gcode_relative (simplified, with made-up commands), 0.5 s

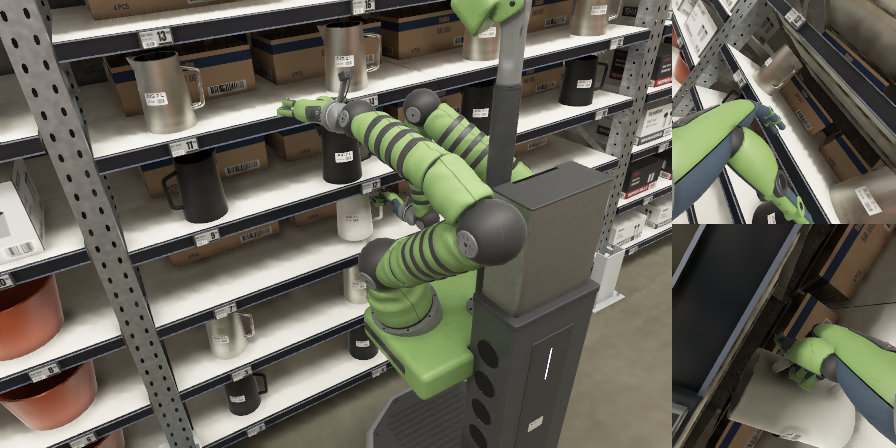R 580 -3 927, 64 77 -4, 76 -64 -8, 0, tips 55 104 110, 22 40 62, 5 39 63. L 359 236 1378, 85 -49 -18, -50 -87 3, 118, tips 15 27 141, 23 -110 144, 6 -110 144. Camera -711 705 1732, 78 -36 -52, -46 -88 -8

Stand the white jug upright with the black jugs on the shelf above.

T1 G91 G1 X-79.0 Y84.0 Z1.5 A0.2 B0.5 C3.9 S0.0
T2 G91 G1 X-0.1 Y0.3 Z0.0
